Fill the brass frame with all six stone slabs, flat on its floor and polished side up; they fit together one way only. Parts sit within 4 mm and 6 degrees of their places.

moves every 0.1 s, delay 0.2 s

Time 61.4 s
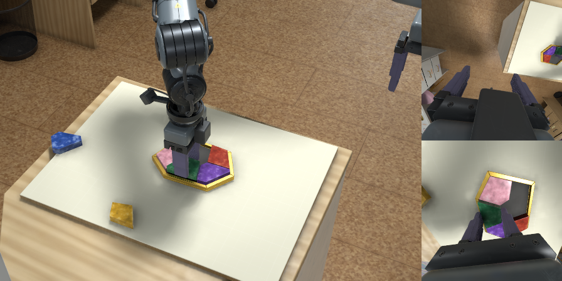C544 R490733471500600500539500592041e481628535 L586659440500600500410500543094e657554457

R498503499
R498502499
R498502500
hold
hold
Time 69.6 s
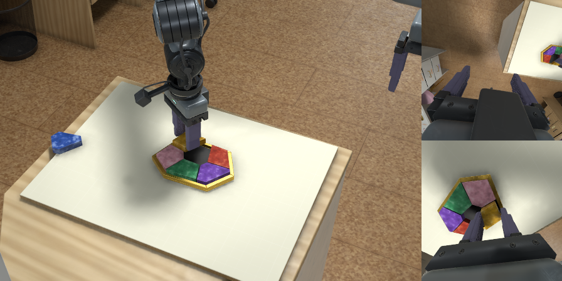C544 R490732490500600500447500585040e481629553 L586659440500600500410500543094e657554457

R497504502
R498503502500499500500
R500503501
hold
hold
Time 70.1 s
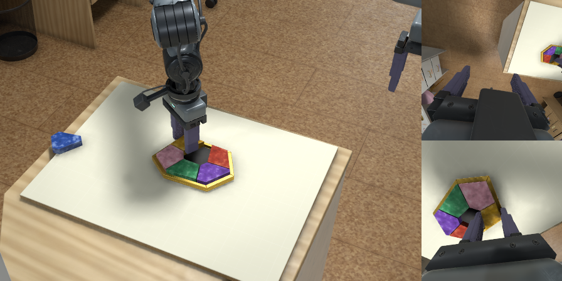C544 R489735490500600500446500584040e481629553 L586659440500600500410500543094e657554457

R500501501500500500510
R500501501500500500505
hold
hold
hold
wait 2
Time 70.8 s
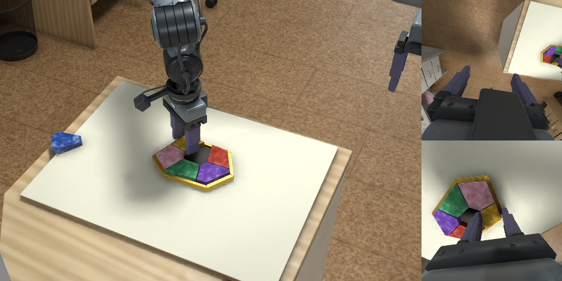C544 R489735490500600500446500584045e481629554 L586659440500600500410500543094e657554457

hold
R500498499
R500495499500500500529
R498489500
R494484501
R481483501
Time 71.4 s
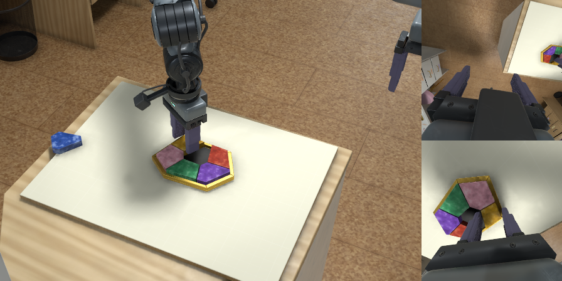C544 R488732490500600500445500584049e481629555 L586659440500600500410500543094e657554457

R467485501
R451490502500501500500
R440495502
R437499502500501500500
R438500502e499495482
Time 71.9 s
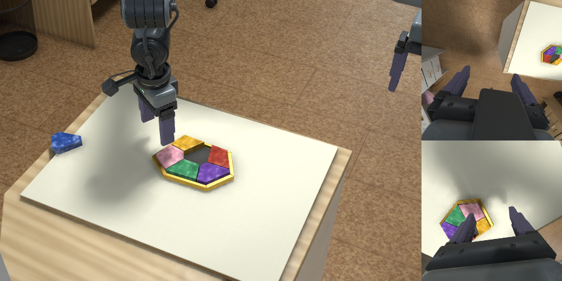C544 R467726491500600500446500584074e481628557 L586659440500600500410500543094e657554457

R438500502
R438500501500501501500
R442503502
R450505502
R466507501
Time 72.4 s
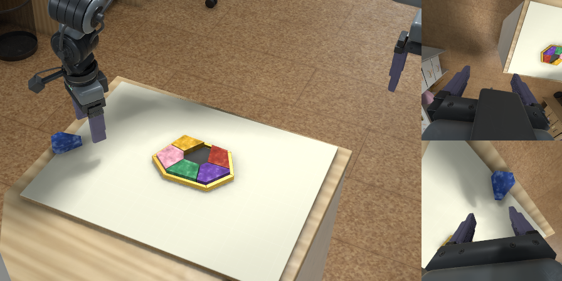C544 R430726493501600500448501585074e480628541 L586659440500600500410500543094e657554458

R483508500
R494507500
hold
hold
hold
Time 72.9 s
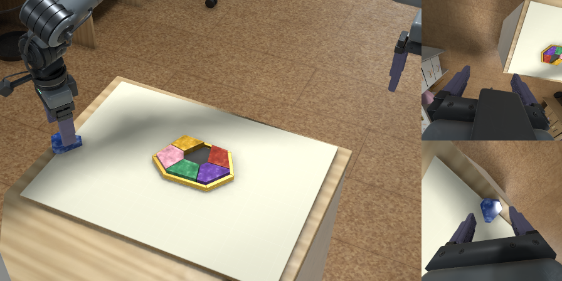C544 R423729493500600500448500585074e482632531 L586659440500600500410500543094e657554457

R500508499
R500514499
R501514500
R500511500
R499506500
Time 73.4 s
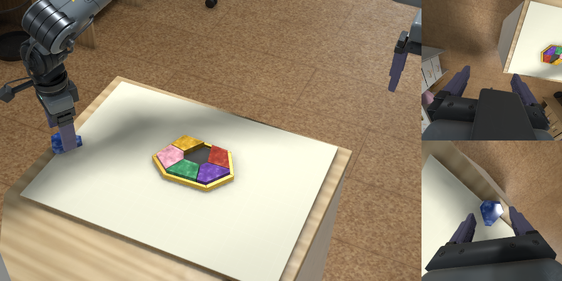C544 R423734493500600500448500585074e482635529 L586659440500600500410500543094e657554457

hold
hold
R500500500500500500467
hold
hold
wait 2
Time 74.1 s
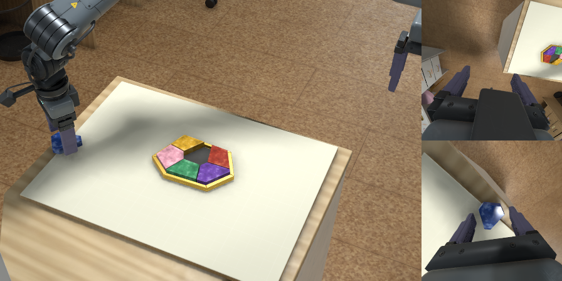C544 R423735493500600500448500585074e483636528 L586659440500600500410500543094e657554457

hold
hold
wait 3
R500498500
R500495500
R502489500
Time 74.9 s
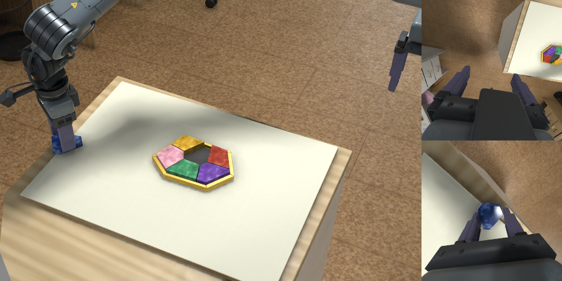C544 R423735493500600500448500585051e483636529 L586659440500600500410500543094e657554457

R506483499500498500500
R518482498500494500500
R533484495500489500500
R549489493500484499500
R560495491500480499500
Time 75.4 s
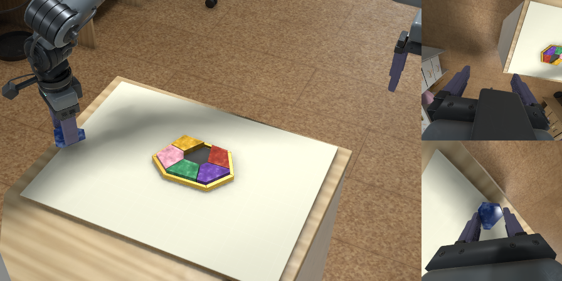C544 R431727491499600500440500580051e481629539 L586659440500600500410500543094e657554457

R564498490500478499500
R564500491500478499500
R563500490500479499500
R563501491500479499500
R563501491500479499500
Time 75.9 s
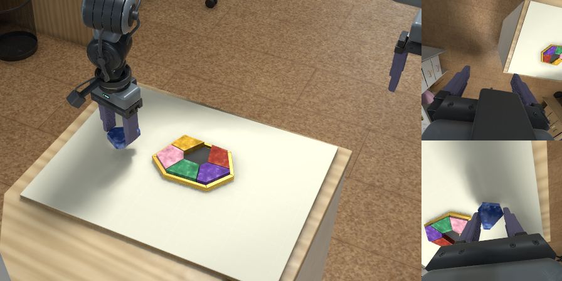C544 R466726486499600500413500550051e480627552 L586659440500600500410500543094e657554457

R560501491501480499500
R546503493501485500500
R529505496500490500500e500499490
R514506498500495499500e500497492
R504506499e500499495
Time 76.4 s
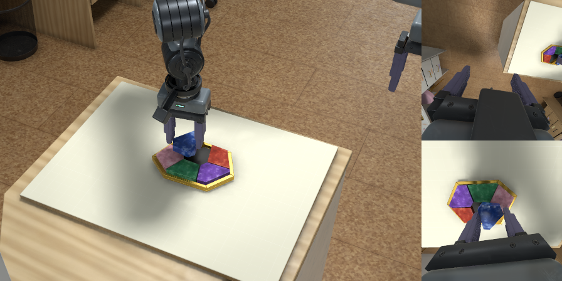C544 R493727482499600500402499519051e480627547 L586659440500600500410500543094e657555458

R501505499e500503498
R500503500e500503500
Re500499500
R499500500
hold
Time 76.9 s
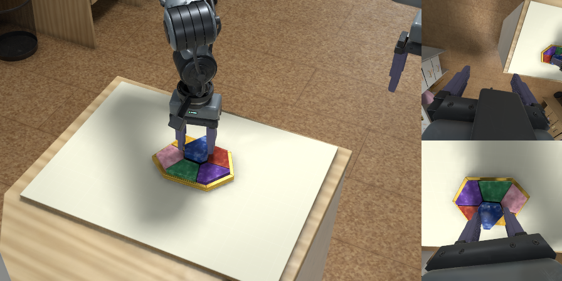C544 R495729482500600500402500518051e480627545 L586659440500600500410500543094e657554458

hold
hold
R500501500500499500500
R500504501
R500505501
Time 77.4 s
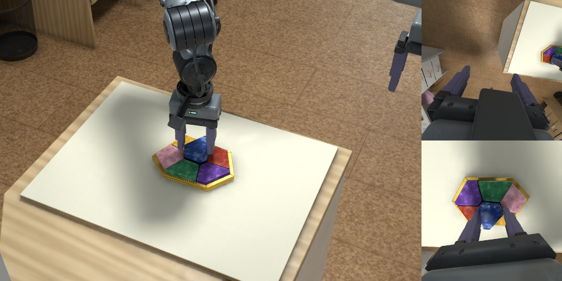C544 R495729482500600500402500518051e480627545 L586659440500600500410500543094e657554457

R500504500
R500504499
R500505500
R500504500
R500503500
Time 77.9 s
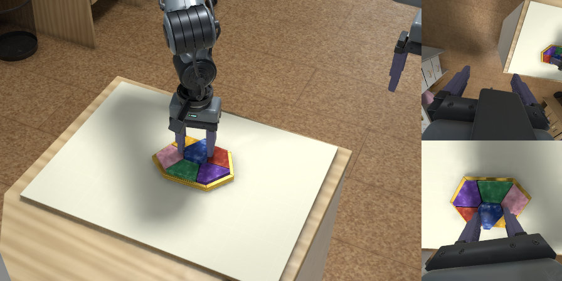C544 R494732482500600500402500518051e480628545 L586659440500600500410500543094e657554457

R500501500
hold
hold
R500500500500500500510
R500500500500500500505
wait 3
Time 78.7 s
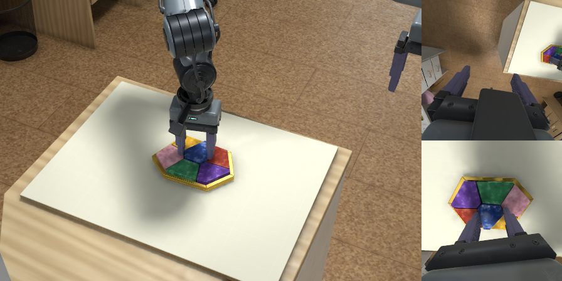C544 R495733482500600500402500518051e480629544 L586659440500600500410500543094e657554457

hold
hold
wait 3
R500497500
R500493500500500500538
R500484500
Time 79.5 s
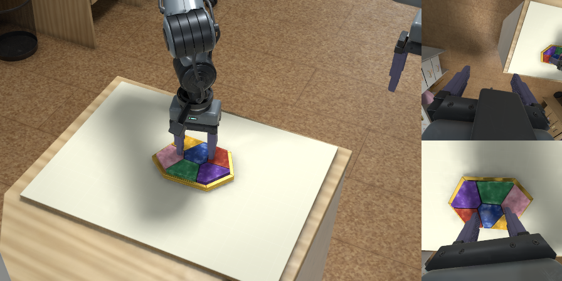C544 R495733482500600500402500518056e480628545 L586659440500600500410500543094e657554457

R500474500
R500461500
R500453500
R500458499
R501469499e501485503
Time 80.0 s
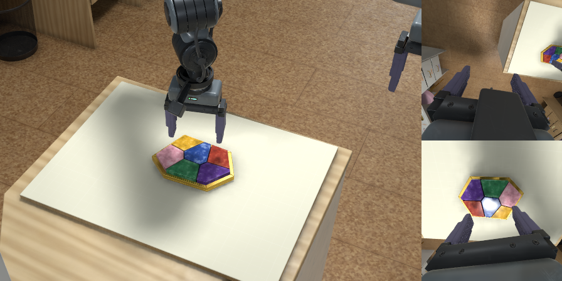C544 R495716482500600500402500518094e480624550 L586659440500600500410500543094e657554457

R501481500e501487501
R500490500e501492499
hold
hold
R501500500
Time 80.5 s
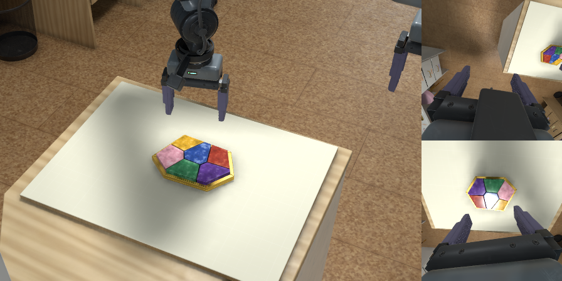C544 R495706482500600500402500518094e481619550 L586659440500600500410500543094e657555457

hold
hold
hold
hold
hold
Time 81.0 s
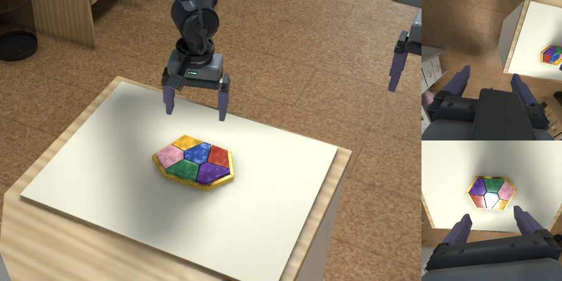C544 R495706482500600500402500518094e481619550 L586659440500600500410500543094e657555457

hold
hold
hold
hold
hold
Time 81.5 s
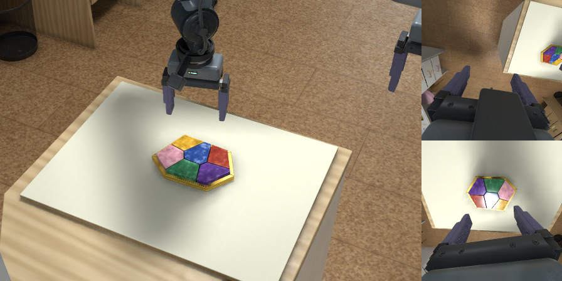C544 R495706482500600500402500518094e481619550 L586659440500600500410500543094e657555457

done
